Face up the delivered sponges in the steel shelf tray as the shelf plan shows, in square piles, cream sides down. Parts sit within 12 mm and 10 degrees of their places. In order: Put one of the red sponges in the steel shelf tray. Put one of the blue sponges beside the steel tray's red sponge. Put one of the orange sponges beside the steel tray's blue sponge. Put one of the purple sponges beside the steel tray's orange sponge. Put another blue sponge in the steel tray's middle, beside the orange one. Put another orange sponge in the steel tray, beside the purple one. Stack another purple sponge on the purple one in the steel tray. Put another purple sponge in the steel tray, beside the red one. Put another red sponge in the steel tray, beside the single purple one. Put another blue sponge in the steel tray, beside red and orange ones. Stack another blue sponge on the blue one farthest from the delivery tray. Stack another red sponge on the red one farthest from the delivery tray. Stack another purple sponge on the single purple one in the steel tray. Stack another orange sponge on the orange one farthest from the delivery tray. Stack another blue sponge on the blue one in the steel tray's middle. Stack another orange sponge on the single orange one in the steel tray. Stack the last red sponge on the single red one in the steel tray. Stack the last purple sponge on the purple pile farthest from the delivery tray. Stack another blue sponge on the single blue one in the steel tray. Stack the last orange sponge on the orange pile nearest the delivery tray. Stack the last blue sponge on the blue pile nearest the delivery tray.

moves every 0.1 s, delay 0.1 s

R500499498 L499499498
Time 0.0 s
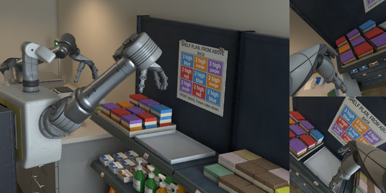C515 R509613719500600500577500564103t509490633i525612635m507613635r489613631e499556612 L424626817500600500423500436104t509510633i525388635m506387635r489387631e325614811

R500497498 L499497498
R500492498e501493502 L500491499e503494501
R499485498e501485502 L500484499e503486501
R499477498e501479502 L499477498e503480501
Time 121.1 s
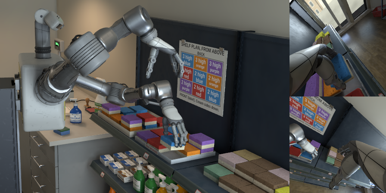C515 R519581644500600500595500530103t509490633i525612635m507613635r489613631e458550556 L533664691504600499452503587093t510504634i525395635m507393635r488391631e467636781

Lr500501500
hold
hold
Lr500501500
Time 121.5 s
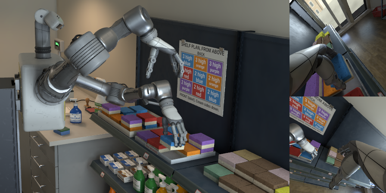C515 R519581644500600500595500530103t509490633i525612635m507613635r489613631e458550556 L533664692504600499452503587093t510504634i525395635m507393635r488392631e467637781

hold
L499502501501500497500
L499506502502499495500r500501500
L498516502502499496500
L498523501
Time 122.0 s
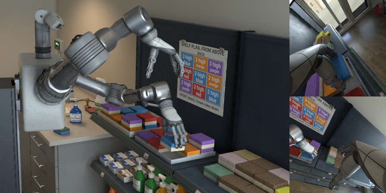C515 R519581644500600500595500530103t509490633i525612635m507613635r489613631e458550556 L533666692508600501451503587093t510504634i525395635m507393635r488393631e466638782

L499526500r500501500
L499522500
L499514499i500501500
L498507499t500501500i500499500r500499500
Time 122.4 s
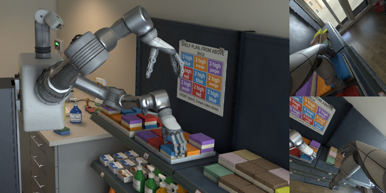C515 R519581644500600500595500530103t509490633i525612635m507613635r489613631e458550556 L533676692508600502451503587093t510504634i525395635m507393635r488394631e464643781

L499502499m500499500r500498500
L499500500t500501500i500498500m500498500
Lt500501500r500498500
Lt499503500i500497500m500496500r500496500
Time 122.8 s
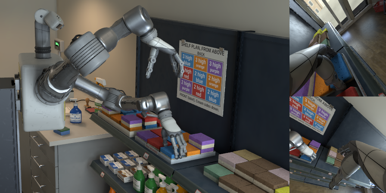C515 R519581644500600500595500530103t509490633i525612635m507613635r489613631e458550556 L533677692509600502451503587097t510505634i525393635m507391635r488392631e463644780

L499495501t499506499i500493499m500494499r500494500
L499491500m500495499
L499485500m500498499
L498481501i499500500
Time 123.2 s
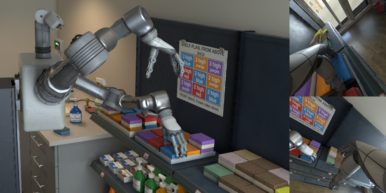C515 R519581644500600500595500530103t509490633i525612635m507613635r489613631e458550556 L534675692509600501451503587104t509510633i526387634m507386635r488386631e464643780

L497474507t500501500i499499500m500499500r500499499
L494470516m500499500
L490475533
L486485547
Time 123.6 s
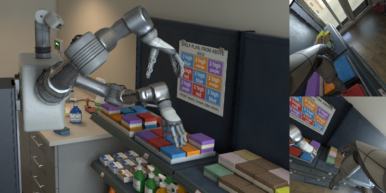C515 R519581644500600500595500530103t509490633i525612635m507613635r489613631e458550556 L533665696509600502451503587104t509512632i525386634m507385634r488385630e465639783

L484493556500501501500
L483496559
L483498559
L483499558501500501500
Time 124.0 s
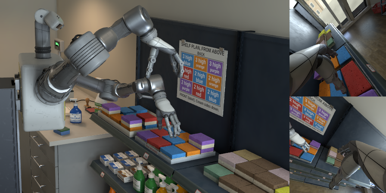C515 R519581645500600500595500530103t509490633i525612635m507613635r489613631e458550556 L527662718509600501452503587104t509512633i525386634m507385634r488385630e456636800

L483499558
L483499558501501501500
L483499559
L484499560
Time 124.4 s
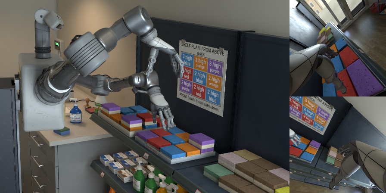C515 R519581644500600500595500530103t509490633i525612635m507613635r489613631e458550556 L521661741509600502453502588104t509512633i525386634m507385634r488385630e443634816

L484499559
L483499558
L483498558501501501500
L483498558
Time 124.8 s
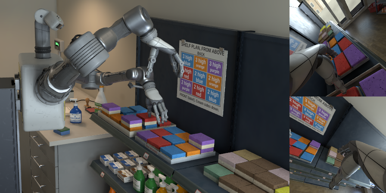C515 R519581645500600500595500530103t509490633i525612635m507613635r489613631e458550556 L515661765509600502453502588104t509512633i525386634m507385634r488385630e428629828

L483499558
L484499558
L484498558
L484498557
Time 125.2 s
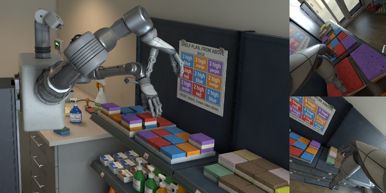C515 R519581645500600500595500530103t509490633i525612635m507613635r489613631e458550556 L510661786509600502454502589104t509512633i524386634m507385634r488385630e414623835

L484498557501501501500
L483499557
L484498557
L484498556
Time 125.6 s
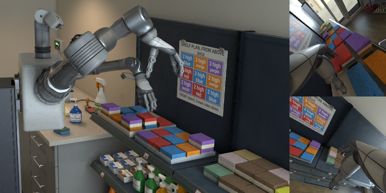C515 R519581645500600500595500530103t509490633i525612635m507613635r489613631e458550556 L504660810508600502454502589104t509512633i524386634m507385634r488385630e404618839

L484498556e494490503
L484499556501501501500e497489502
L484499556
L484501554
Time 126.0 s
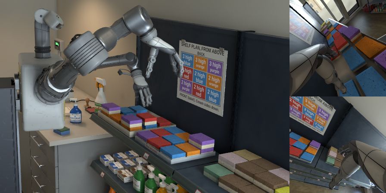C515 R518581645500600500595500530103t509490633i525612635m507613635r489613631e458550556 L497660836508600502455501589104t509512633i524386634m507385634r488385630e400614840

L487509546
L490517534
L494519519
L497515507
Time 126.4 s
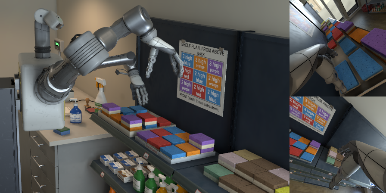C515 R518581645500600500595500530103t509490633i525612635m507613635r489613631e458550556 L492665854508600502455502589104t509512633i524386634m507385634r488385630e402614840

L499508500
hold
L499498498501500500500
hold
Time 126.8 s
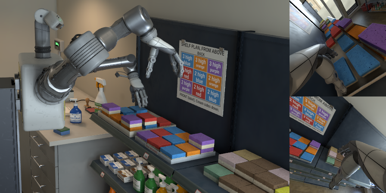C515 R518581645500600500595500530103t509490633i525612635m507613635r489613631e458550556 L492668855507600503455501589104t509512633i524386634m507385634r488385630e403616840

L499499499
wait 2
L500499498
L501498497
hold
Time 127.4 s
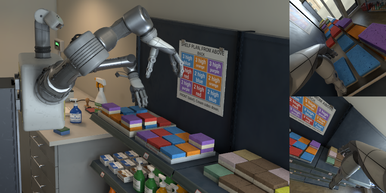C515 R519581645500600500595500530103t509490633i525612635m507613635r489613631e458550556 L492668855507600503455500589104t509512633i525386634m507385634r488385630e403616840

hold
hold
L499509499500499500500
L499518499t500498501i500502501m500502501r500501501
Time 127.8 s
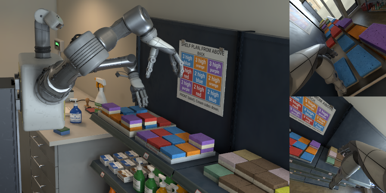C515 R518581645500600500595500530103t509490633i525612635m507613635r489613631e458550556 L493668855507600503455500589104t509512633i524386634m507385634r488385630e403616840

L499522499t500496501i500503501m500501500r500503501
L499519499t500493502i500505501m500502500r500507501
L499514499t500497501i500502501m500503501r500502501
L499508499t500501500i501500500m500504501r500503500
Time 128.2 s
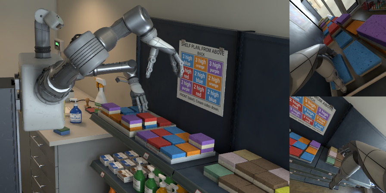C515 R519581645500600500595500530103t509490633i525612635m507613635r489613631e458550556 L493676855507600503455500589104t509509633i524389635m507386635r488388631e404620839

Lr500502500
L499503499t500498501i500501500m500501500r500504500
Lt500492502i500503501
Lt500490503m500501500r500501500
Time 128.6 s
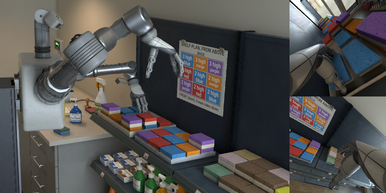C515 R518581645500600500595500530103t509490633i525612635m507613635r489613631e458550556 L493678855507600503455500589104t508512632i525387634m507390636r488391631e404621838

L499494499t501490503
L499485499t500491502i499504501
L499469499t500494501i499505501r500502501
L499457497t500495501r500503501e498478505
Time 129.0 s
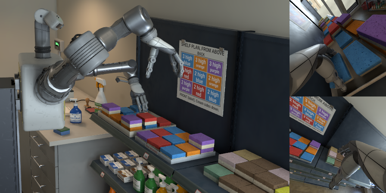C515 R519581645500600500595500530103t509490633i525612635m507613635r489613631e458550556 L493674855507600503455500589102t509507634i525387635m507390635r488391631e404620839

L501454489t500495501i500506502m500502500
L503460479t500494501i500506502m500504500
L508474464t500493501m500503500
L512486452500499500500t500494501
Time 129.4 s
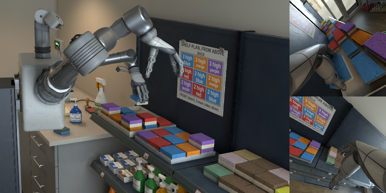C515 R518581645500600500595500530103t509490633i525612635m507613635r489613631e458550556 L494658849507600504454500589098t509506634i525390635m507393635r488393632e402612841

L514495445t499494501r500499500
L514497443t499495501
L513499442t499494501m500502500
L513500442t499494501e511506497
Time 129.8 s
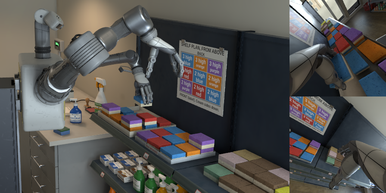C515 R519581645500600500595500530103t509490633i525612635m507613635r489613631e458550556 L500655827507600505454499589096t510504634i525391636m507394635r488392632e401612841

L514500442t499494501i500505501
L514499442t499495501
L514499442t498495501
L514499444t498495500
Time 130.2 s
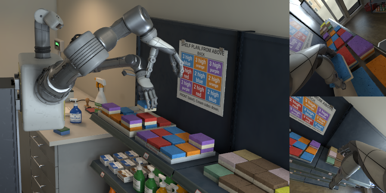C515 R518581645500600500595500530103t509490633i525612635m507613635r489613631e458550556 L505656804506600505454499589093t510503634i525393636m507395635r488392632e407615839

L514499443499499499500t498495500i500502500
L513499443t498495500
L513499443t498496500m500501500r500499500
L513499443t498498500
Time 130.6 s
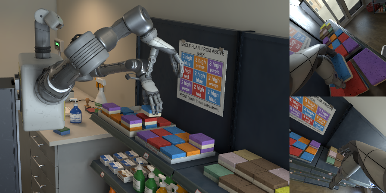C515 R519581645500600500595500530103t509490633i525612635m507613635r489613631e458550556 L511656781507600504453499588091t510501634i525394636m507395635r488392632e417620835

L513499443t498499500i500501500
L513499443t498500500r500499499
L514499444t498500500
L513499444t499500500i500499500
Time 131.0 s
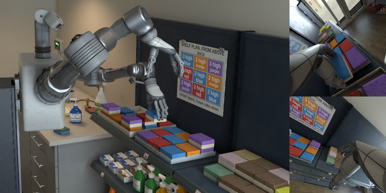C515 R519581645500600500595500530103t509490633i525612635m507613635r489613631e458550556 L517656757507600504453499588091t510502634i525394636m507395635r488391631e431624827

L513499444t499500500r500501500
L513499444t499500500
L513499445499499500500
L513499445
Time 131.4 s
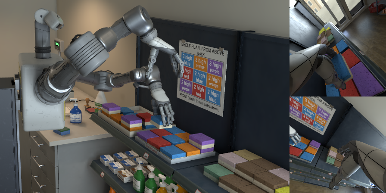C515 R519581644500600500595500530103t509490633i525612635m507613635r489613631e458550556 L523656734507600504453499588093t510503634i525393636m507395635r488392631e447628815

L513499444
L513499444500500499500
L513500445
L512501447
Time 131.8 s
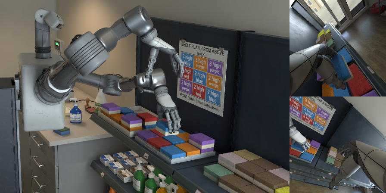C515 R519581644500600500595500530103t509490633i525612635m507613635r489613631e458550556 L528656711506600504452499588093t510504634i525393636m507395635r488392631e460629799

L511507454
L508513464
L504515479
L501513493
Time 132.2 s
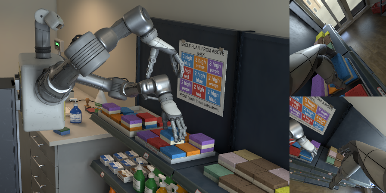C515 R519581644500600500595500530103t509490633i525612635m507613635r489613631e458550556 L532658694506600504452499588093t510504634i525393636m507395635r488392631e469630784

L499508500
hold
hold
hold
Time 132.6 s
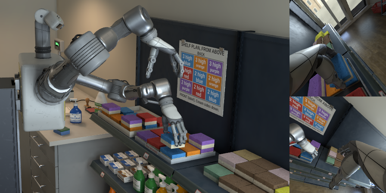C515 R519581645500600500595500530103t509490633i525612635m507613635r489613631e458550557 L533662692507600504452500588093t510504634i525393636m507395635r488392631e469632782

hold
hold
L498499502
L497499503
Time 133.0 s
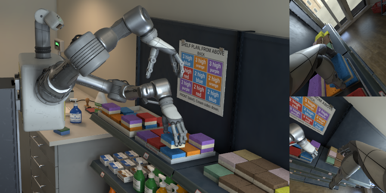C515 R519581644500600500595500530103t509490633i525612635m507613635r489613631e458550556 L533662691507600504452500588093t510504634i525393636m507395635r488392631e469632782

hold
hold
hold
L499502501500499499500
L499505502500498499500
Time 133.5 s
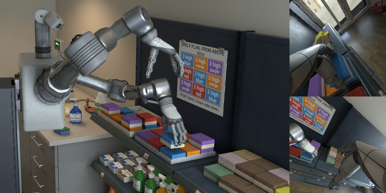C515 R519581644500600500595500530103t509490633i525612635m507613635r489613631e458550556 L533662692507600504452500588093t510504634i525393636m507395635r488392631e469633782

L499511503
L499515502
L499513501
L498507500t500501500m500499500
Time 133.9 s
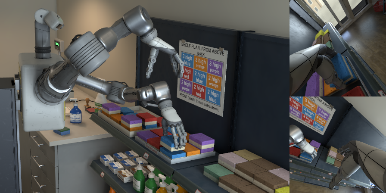C515 R519581644500600500595500530103t509490633i525612635m507613635r489613631e458550556 L533667693507600504450500587093t510504634i525393636m507395635r488392631e467635782

Li500499500r500499500
L498501501t500501500i500498500m500498500r500498500
L499500501t500501500i500498500
L499499501t500503500i500497500m500497500r500496500
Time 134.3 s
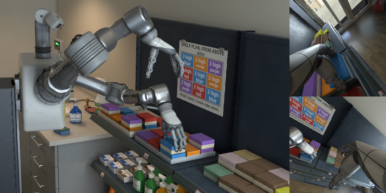C515 R519581644500600500595500530103t509490633i525612635m507613635r489613631e458550556 L533669692507600504451500587097t509505634i525391635m507394635r488391631e467637782

L499494500t499507498i500494498m500492499r500494499
L499489500t500503499i500499500m500497500r500499500
L498476501t500504498i500496498m500496499r500498499
L497465504i500496498m500498499
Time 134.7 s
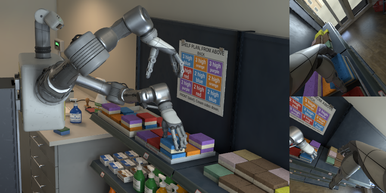C515 R519581644500600500595500530103t509490633i525612635m507613635r489613631e458550556 L533667692507600504451500587104t509511633i525388635m507388635r488386631e467636782

L494463513t500501499i500498499m500497499r500498499
L491470526
L486483541499500501500t500499501
L483495551499501502500
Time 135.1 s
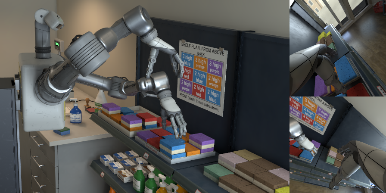C515 R519581644500600500595500530103t509490633i525612635m507613635r489613631e458550556 L532655695508600504451500587104t508513631i525385633m507386634r488385630e468629787

L481502556
L481503556500501502500
L481504556
L481503556499501502500
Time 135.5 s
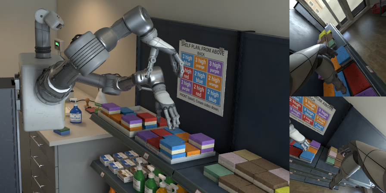C515 R519581645500600500595500530103t509490633i525612635m507613635r489613631e458550556 L525653719506600503451501587104t508512632i525385634m507385634r488385630e457629804

L481504556
L481504557499500502500
L481504557500500502500
L481504557500501502500
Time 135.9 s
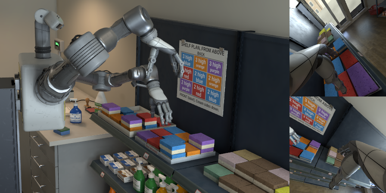C515 R519581644500600500595500530103t509490633i525612635m507613635r489613631e458550556 L518655741505600502452501588104t508512632i525385634m507385634r488385630e442628819

L481504556500501502500
L481504556499501502500
L482504556499500502500
L482504555500500502500
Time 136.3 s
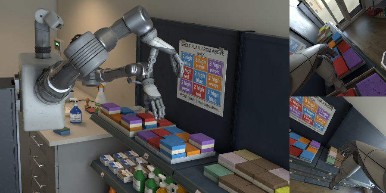C515 R519581645500600500595500530103t509490633i525612635m507613635r489613631e458550556 L511656764503600501453501588104t508512632i525385634m507385634r488385630e426625830

L484503550500500502500
L486503542
L490503529500500502500
L493502518
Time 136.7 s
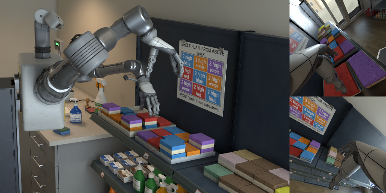C515 R518581645500600500595500530103t509490633i525612635m507613635r489613631e458550556 L505658784501600500453501588104t508512632i525385634m507385634r488385630e414621836

L496500508
hold
hold
hold
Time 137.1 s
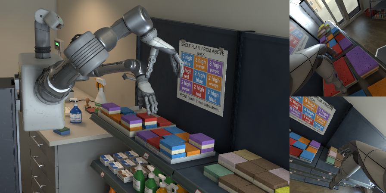C515 R519581645500600500595500530103t509490633i525612635m507613635r489613631e458550556 L504659789500600500453500588104t508512632i525385634m507385634r488385630e411620837

hold
hold
L500500499
hold
hold
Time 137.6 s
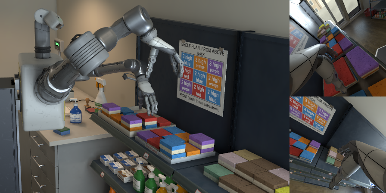C515 R519581645500600500595500530103t509490633i525612635m507613635r489613631e458550556 L504659789500600500453500588104t508512632i525385634m507385634r488385630e412620837

hold
L499508499
L499517499t500498501i500502501m500501501r500500501
L499522500500499500500t500497501i500501500m499500500r500502501
L499520500t500493502i500504501m500501500r500506501
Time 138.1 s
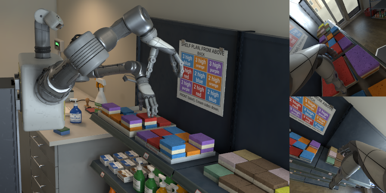C515 R518581645500600500595500530103t509490633i525612635m507613635r489613631e458550556 L504662789500600500453500588104t509512632i525386634m507385634r488385630e412622836

L499515500t500497501i500502501m500503501r500502501
L499508499t501496500i500502501m500504501r500504500
L498504499t500501500i500498499m500504501r500501500
Lm500504500r501500500
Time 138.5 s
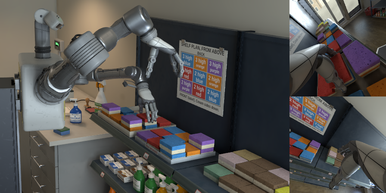C515 R519581645500600500595500530103t509490633i525612635m507613635r489613631e458550556 L504668789500600500453500588104t509509633i525386634m506388635r488388631e411625835

Lt500495501i500503501m500501500r500501500
L499499501t500489502i500505502m500501500
L499493500t500490502
L499484500t500492502i499506502m500503501r500502501
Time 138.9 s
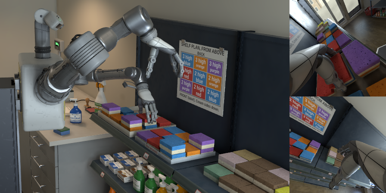C515 R519581645500600500595500530103t509490633i525612635m507613635r489613631e458550556 L504669789500600500453500588103t509507634i525386634m506390635r489390631e411625835

L499471497t499494501r500503501
L500463491t499494501
L504468476t499494501r500501500
L507480462t499494501
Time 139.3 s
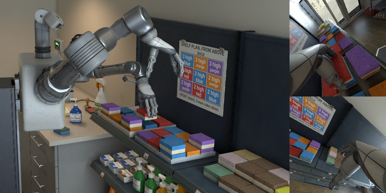C515 R519581645500600500595500530103t509490633i525612635m507613635r489613631e458550556 L504659787500600500453500588099t509506634i525388635m506392636r489392632e412621836

L510493450t499494501i500504501
L511501445t499493501
L511504443t499494501
L510504442t499494500i500504501
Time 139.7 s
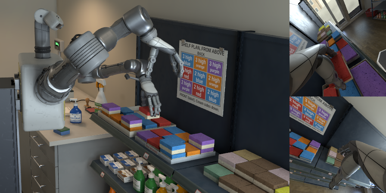C515 R519581645500600500595500530103t509490633i525612635m507613635r489613631e458550556 L508655769499600500452499588097t510504634i525389635m506392636r489392632e423622832

L510505443t498495500m500502499
L510505442t498495500
L510505443500499499500t498494500i500505501
L510505444t498495500i500503500m500502500
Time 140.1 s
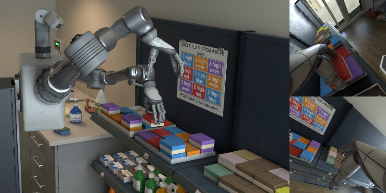C515 R519581645500600500595500530103t509490633i525612635m507613635r489613631e458550556 L512657748499600500452499588095t510503634i525390635m506393636r489392632e437628822

L509506450t498497500i500502500m500501500
L507507458499500499500t498499500
L504508472t498500500i500500501
L501508485t498500500
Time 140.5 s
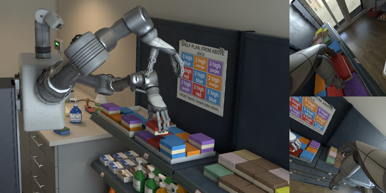C515 R519581644500600500595500530103t509490633i525612635m507613635r489613631e458550556 L517660724499600501452499588093t510502634i525392635m506394635r489392632e450632810

L499505496t499498500i500502500m500501500
Lt499497500i500503500
Lt500497500r500499500
Lt500498500
